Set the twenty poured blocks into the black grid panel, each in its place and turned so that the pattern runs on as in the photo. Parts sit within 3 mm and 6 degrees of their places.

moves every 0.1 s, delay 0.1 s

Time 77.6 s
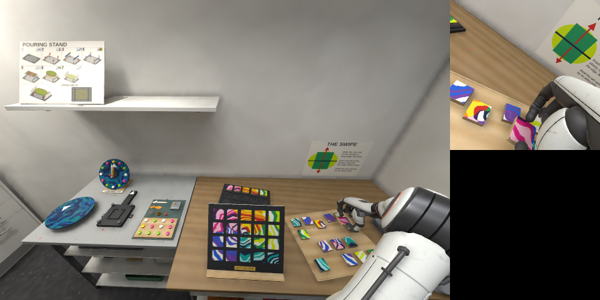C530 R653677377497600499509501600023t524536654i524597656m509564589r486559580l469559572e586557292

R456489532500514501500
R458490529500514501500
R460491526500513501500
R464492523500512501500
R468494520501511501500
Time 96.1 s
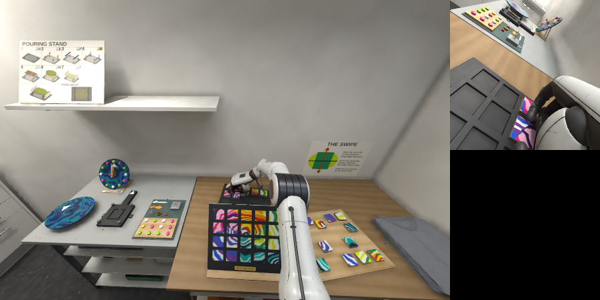C530 R520691431493600503403492522026t524534654i524600657m509564589r486561579l469559572e549583336

Rt500498500m500499505r500499502l500499502
R500498499t499499500m500498510r500497509l501497507
R500494499m500498511r500498506l501498505
R501489499m500500508r500496506l501498508
R507486496500502500500m500500505r500497505
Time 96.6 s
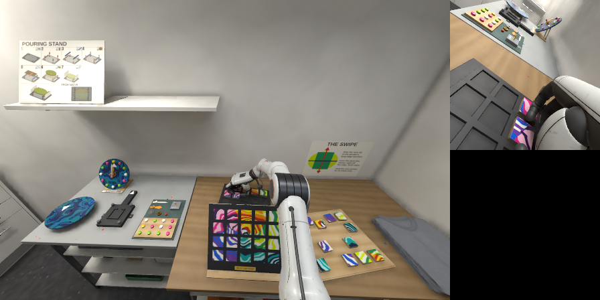C530 R520689431493600503403492522027t524533655i524601657m509562602r486558587l469556579e549582335

R515485493500504500500m500500503l501499505
R526486488500508500500m500500502r500500503
R535491483499511500500r500501502l500500502
R544496479499514499500r500501502l500500501
R549498477499515499500
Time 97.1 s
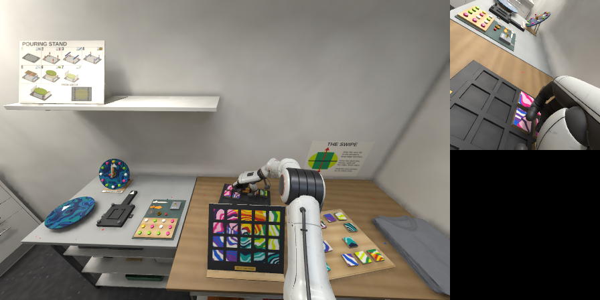C530 R535684424494600504408493539027t524533655i524601657m509562605r486556593l470555585e554570326

R551499476499515499500
R552499476499516499500
R552499476499516499500
R552499476499516498500
R551499476499516498500
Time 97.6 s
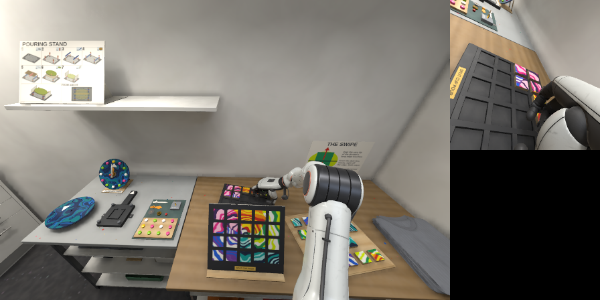C530 R561684413495600505422494562027t524533655i524601657m509562605r486557593l470555585e562562317

R551499476498516498500
R551500476498516499500
R552500476499516499500
R551499476499516498500
R550498476498516498500
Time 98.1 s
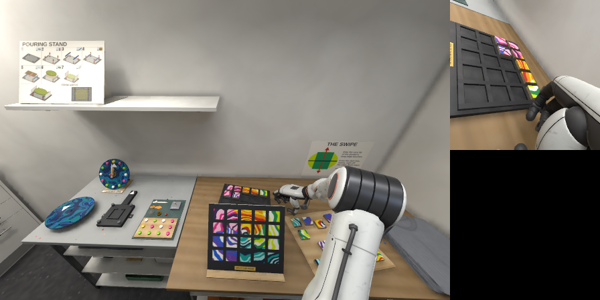C530 R592684399498600504448496585027t524533655i524601657m509562605r486557593l470555585e571556305

R550499477498516499500
R551500477499516499500
R551503476499516498500
R549505477498515498500
R544508479498513499500
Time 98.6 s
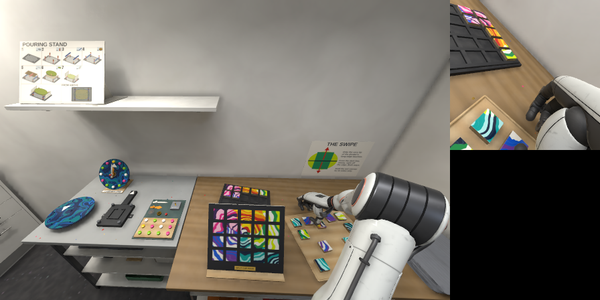C530 R620685387499600501476498597027t524533655i524601657m509562605r486557593l470555585e578555298

R537510483499512499500
R525509488499508499500
R515506493499505498500
R507503497
hold
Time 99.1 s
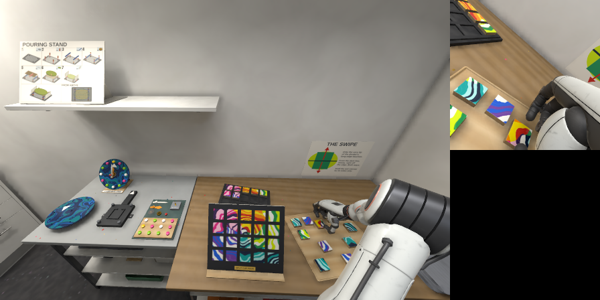C530 R632690381500600500490500599027t524533655i524601657m509562605r486557593l470555585e583558297

hold
hold
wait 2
R498499500
hold
hold
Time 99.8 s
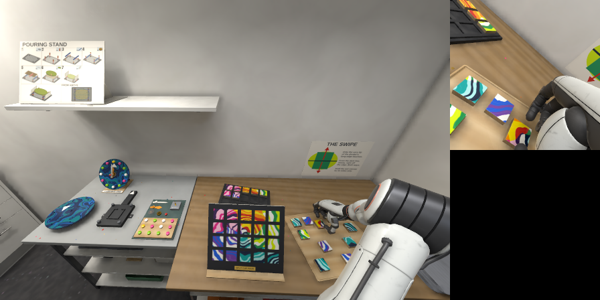C530 R632690381501600500490500599027t524533655i524601657m509562605r486557593l470555585e583558297

hold
R499503499
R499507499501500501500
R499508499
R500506500
R499504500
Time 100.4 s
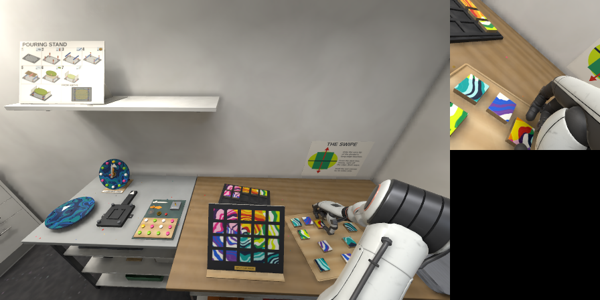C530 R632692381500600501490499599027t524533655i524601657m509562605r486557593l470555585e584559297

Rt500505500i500497500
R499499499t501507500i500495500
Ri500495500
Rt500499500i500499500
Rt500502499i501496498m500500499r500501499l501500499
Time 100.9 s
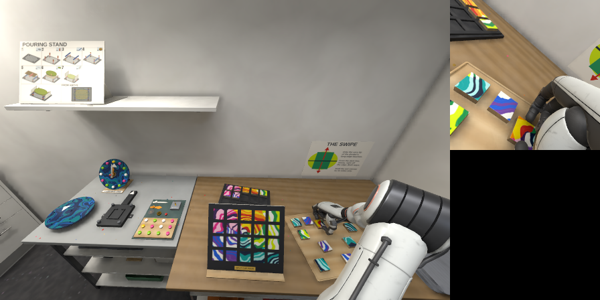C530 R632694381500600501490499599022t524537655i524597657m509562605r486557593l470555585e585559298

Rt500506498i501493497m500500495r500501496l501500496
Rt500509497i501491497
R499494499m500500495r499500496l501501496
R499489500t501510497m500500496r499500496l501501496
R496482505500502500500m500500496r500501496
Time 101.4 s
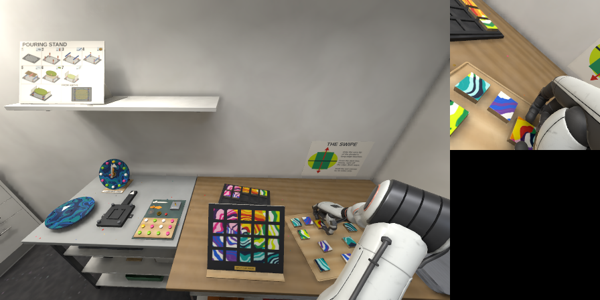C530 R632693381500600501490499599022t524536655i524597657m509562600r486557589l470556580e584559298

R492479510499504500500m500500496r500501496l500501497
R486474519499507499500m500500496r500501496l500501497
R481473525499511499500i502490496m500500496r500501496l500501497
R477473529500513500500m500501496l500501497
R476475529500513500500m500501497r499502498
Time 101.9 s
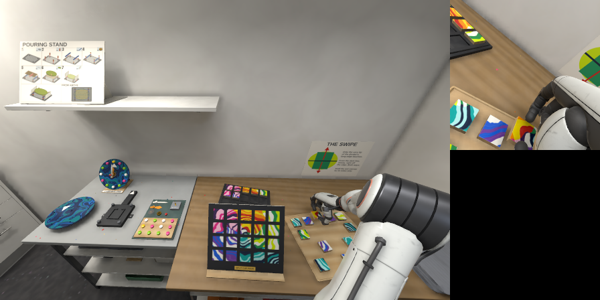C530 R625680391500600499504501600022t524537655i524597657m509562592r486558582l470558574e574552297

R477480526499512499500
R478486522500512499500m500501499r499502498l500501499
R479491519500512500500
R480492517500511500500
R481493515500510500500
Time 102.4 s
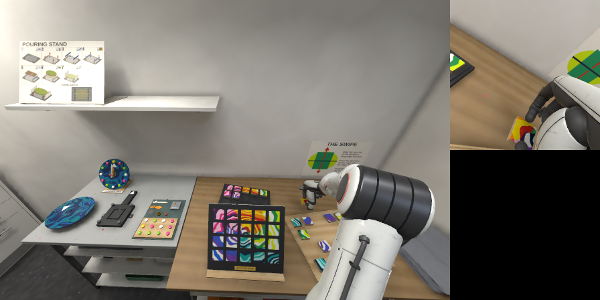C530 R615673402500600498524502597023t524536655i524597657m509564589r485561580l469559572e566550298

R481495513500511500500
R481497511500510500500
R481497510500510500500
R481498509500510500500
R481499509500510500500
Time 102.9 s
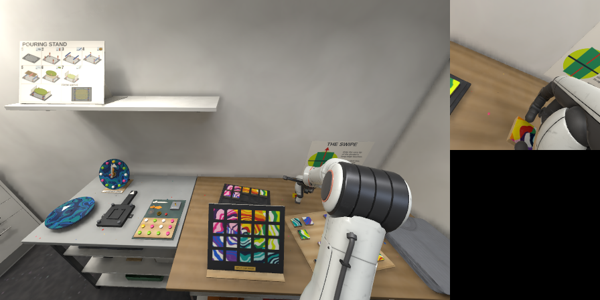C530 R605671410500600497542503591023t524536655i524597657m509564589r485561579l469559572e560549300

R479500508500511500500
R475501508499514500500
R473502508499515500500
R471503508499516500500
R464505509499520500500
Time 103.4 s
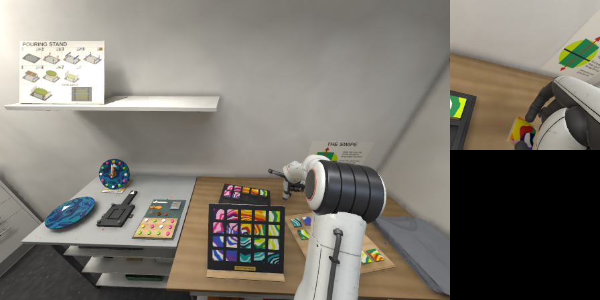C530 R591672415499600496565504576023t524536655i524597657m509564589r485561579l469559572e552551305

R454507510499524501500
R449509510499526501500
R448510509499527500500
R448510509499528501500
R448510510499528502500
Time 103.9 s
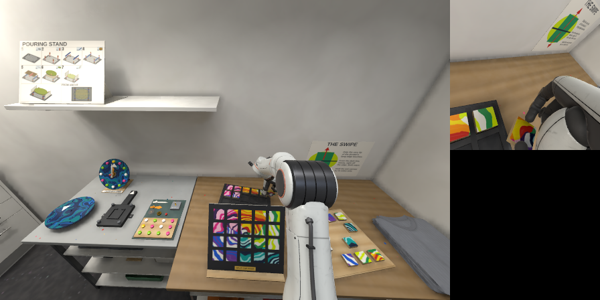C530 R566676421497600497592504538023t524536655i524597657m509564589r485561579l469559572e539559317

R448511511498527502500
R449511510498526502500
R453514509498524502500
R461516508499520502500
R473515506499514502500t501510496i501491497
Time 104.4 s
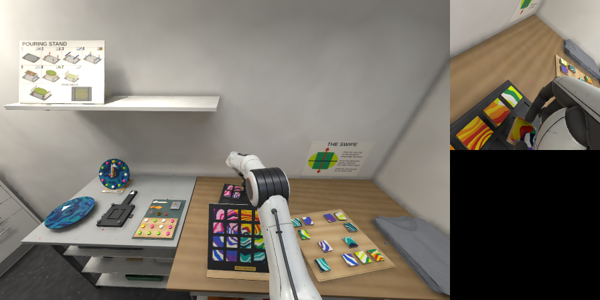C530 R540682426495600498599505490023t524536655i524597657m509564589r485561579l469559572e526579332

R483510503499509502500
R493505501500504502500
R499502500500501502500
hold
hold
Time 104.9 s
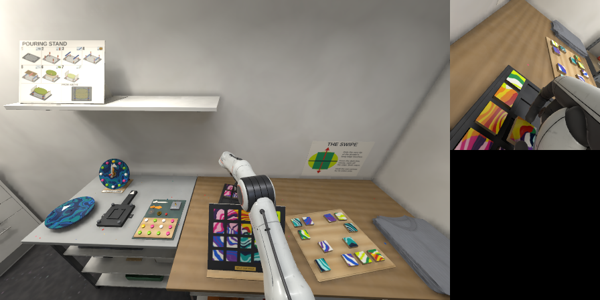C530 R533686428493600499597506478022t524537655i524597657m509564589r485561579l469559572e524586336

hold
hold
hold
R502499499
hold
hold
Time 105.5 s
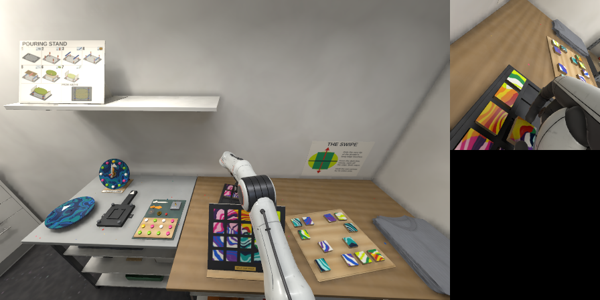C530 R533686428492600499597507478022t524537655i524597657m509564589r485561579l469559572e524585336

hold
R501503499499500500500
R500508499
R500509499499500499500
R501506499
